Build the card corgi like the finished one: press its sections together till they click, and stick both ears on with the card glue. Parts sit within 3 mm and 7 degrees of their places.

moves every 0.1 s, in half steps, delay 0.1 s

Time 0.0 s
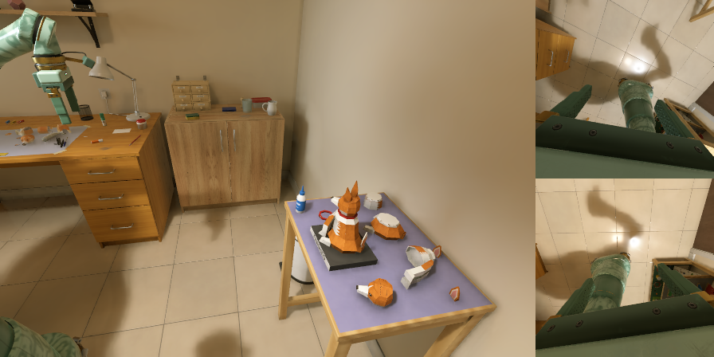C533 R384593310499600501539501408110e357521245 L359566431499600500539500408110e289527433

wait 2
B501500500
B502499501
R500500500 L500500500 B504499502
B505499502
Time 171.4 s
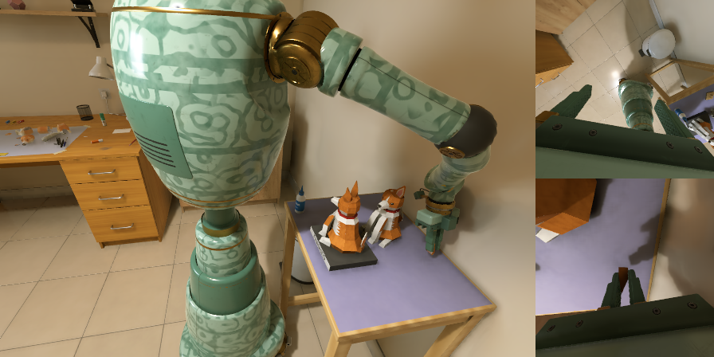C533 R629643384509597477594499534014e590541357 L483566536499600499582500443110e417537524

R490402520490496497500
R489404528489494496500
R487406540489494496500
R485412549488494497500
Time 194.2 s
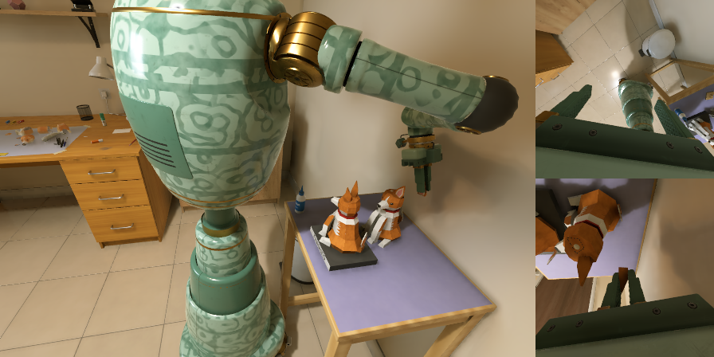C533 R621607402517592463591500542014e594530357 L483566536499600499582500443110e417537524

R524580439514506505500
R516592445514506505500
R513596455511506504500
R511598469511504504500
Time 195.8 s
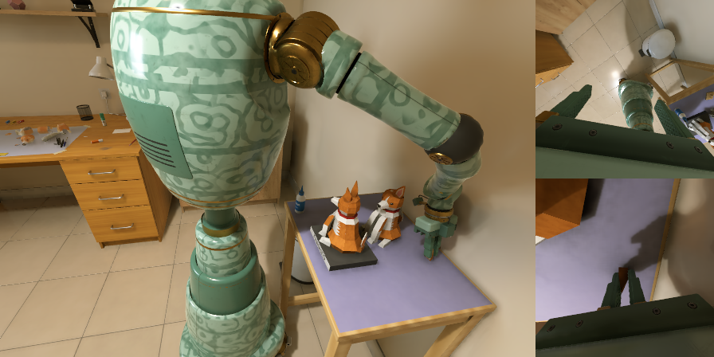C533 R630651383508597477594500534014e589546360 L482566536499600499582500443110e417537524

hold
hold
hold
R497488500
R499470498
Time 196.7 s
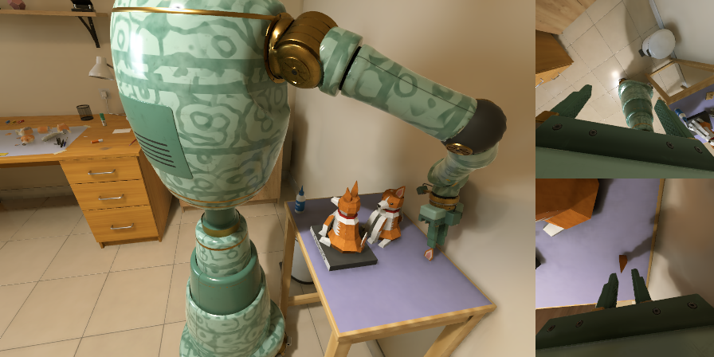C533 R629637384508597477594500534027e590538354 L483566536499600499582500443110e417537524

R483394500496496495500
R476392505494494495500
R466400511492492493500
R454406519490490490500
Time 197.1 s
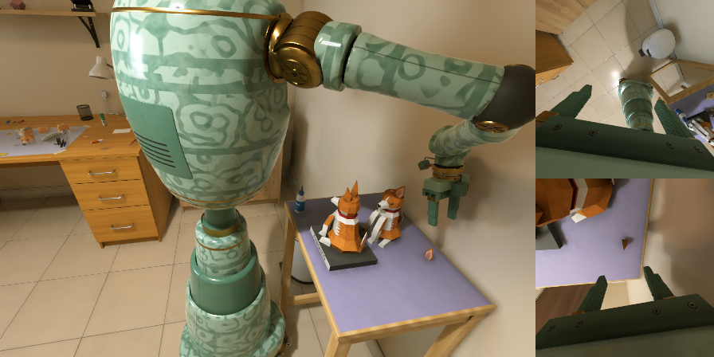C533 R625614384514596475592497538065e590524345 L482566536499600499582500443110e417537524

R443416528489488488500
R434430535489486488500
R424444542486486488500
R416454548486488488500
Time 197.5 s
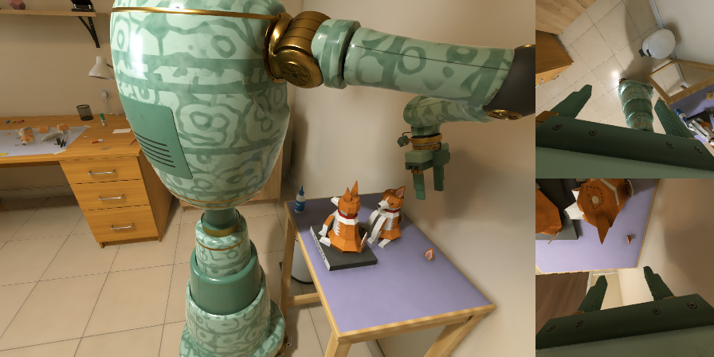C533 R612597391525592469588492547065e589518341 L482566536499600499582500443110e417537524

R415464550486488488500
R411474552486488488500e524550575
R408482554486488488500e528544599
R409486559486486488500e529524628
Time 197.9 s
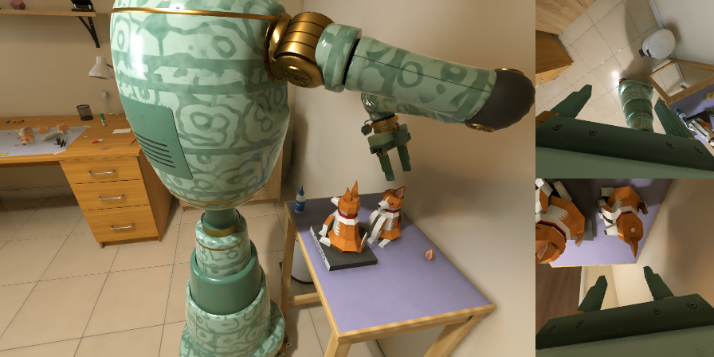C533 R593590402537585463582489556065e593526352 L482566536499600499582500443110e417537524

R407492560484486489500e528492659
R408494557483486488500e514464690
R411498555483488488500e490454698
R410504553483490488500e458456703
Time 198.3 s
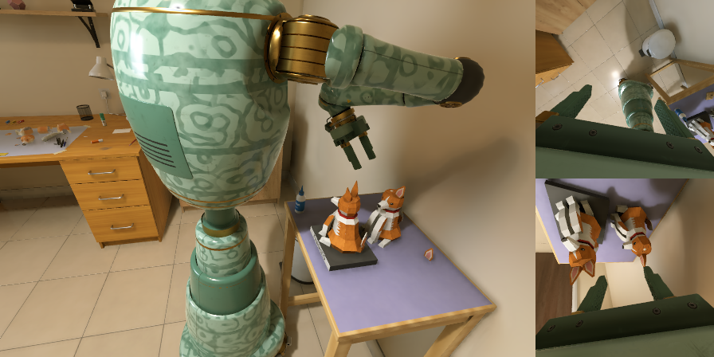C533 R573588414549577458574489566065e598526385 L483566536499600499582500443110e417537524

R410510553483490488500e428468690
R410516553484490489500
R411526552484490489500
R415536550483490490500
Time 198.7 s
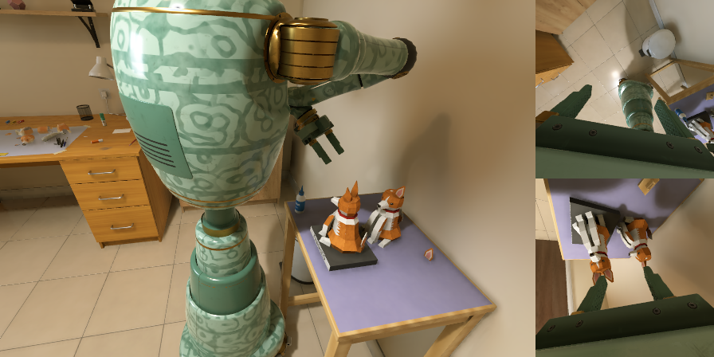C533 R554591426560565454568490573065e584519426 L482566536499600499582500443110e417537524

R419548546483490490500e391550585
R426560541483490490500e391556565
R435572537484490489500e391560548
R447582530486492491500
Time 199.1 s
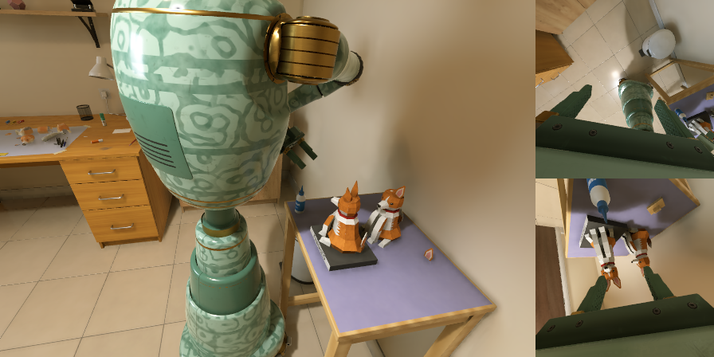C533 R538603436569553450561495579065e559529447 L482566536499600499582500443110e417537524

R458592524488492494500
R469598519491494494500e430600480
R475600514492494496500e437604463
R480596510e438596454
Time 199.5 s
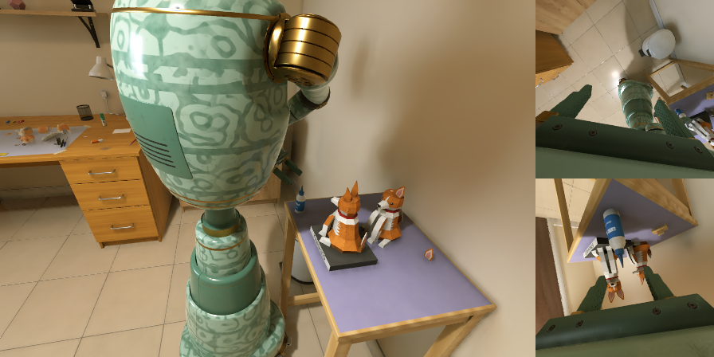C533 R529623441574543448557499582065e539547448 L482566536499600499582500443110e417537524

R485578506499498498500e446574455
R490552503500498500500
R497530502
R500512500
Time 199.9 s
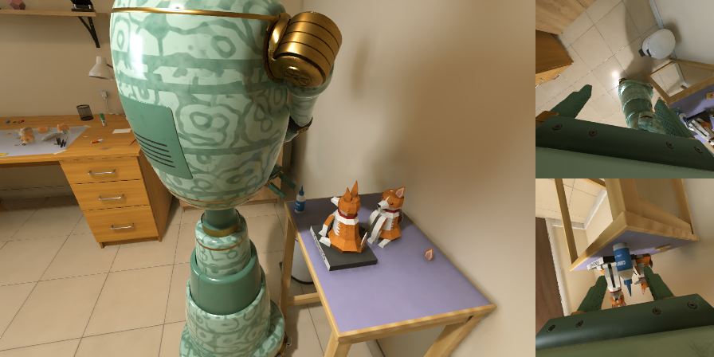C533 R526638443575542449556501583065e527564440 L482566536499600499582500443110e417537524

hold
hold
R500500500
hold
hold
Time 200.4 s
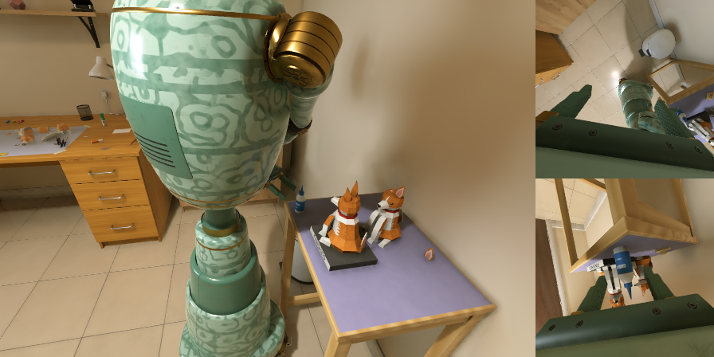C533 R526638443575542449556500583065e526565439 L482566536499600499582500443110e417537524

R508510491500500500482
R518522484
R530526477
R538524471
R538518471
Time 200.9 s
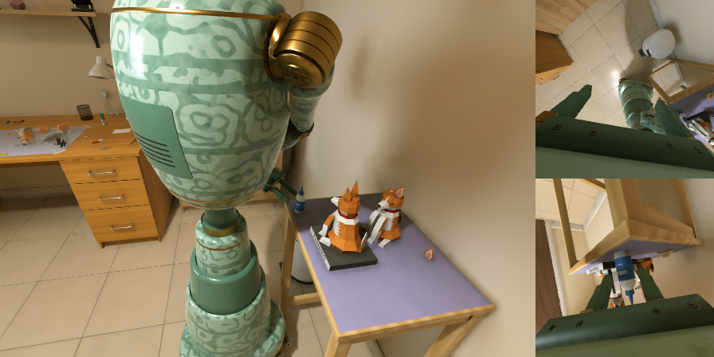C533 R529642440575542449556500583047e528568436 L482566536499600499582500443110e417537524

R533510477
R525504484
R516500488
R508500494500502500500
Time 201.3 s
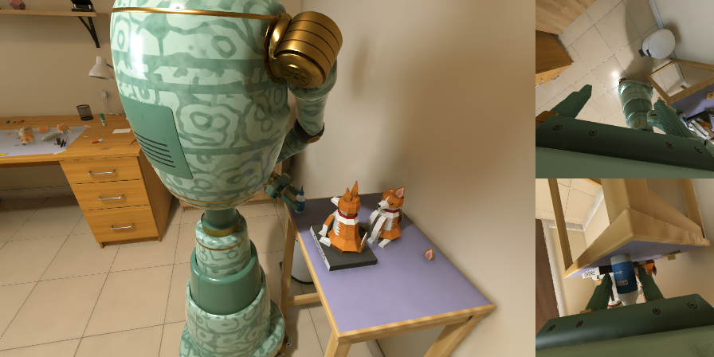C533 R537645435575543449556500583047e536569433 L482566536499600499582500443110e417537524

hold
hold
hold
hold
R500500500500500500495
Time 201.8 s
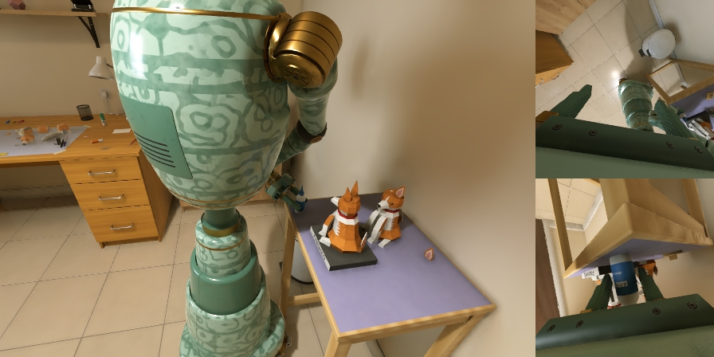C533 R538645434574543449557500582047e537569433 L482566536499600499582500443110e417537524

hold
R499498498500500500495
hold
R500500500500500500495
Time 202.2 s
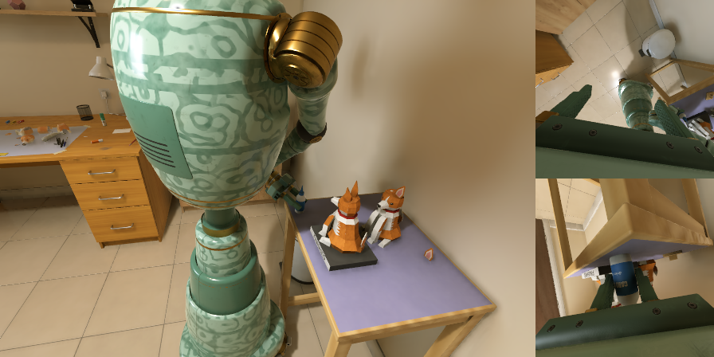C533 R538645434574543448557500582037e537569433 L482566536499600499582500443110e417537524

hold
R500500500500500500495
hold
R500490500500498500495
R502474499
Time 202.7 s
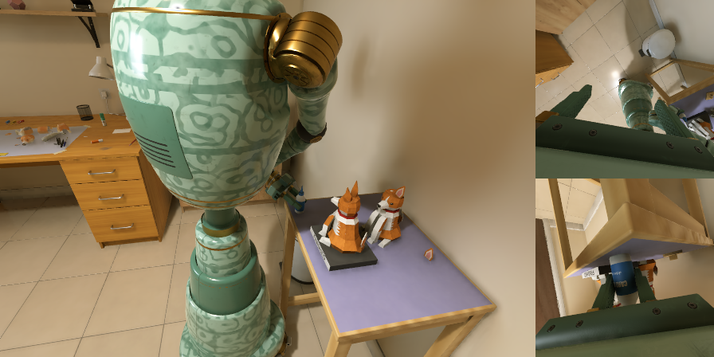C533 R538645434574542448557501582033e537569433 L482566536499600499582500443110e417537524

R510450503504498499500
R523426508509496498500
R547414512515490496500e573420530
R573414517526482495500e586418515
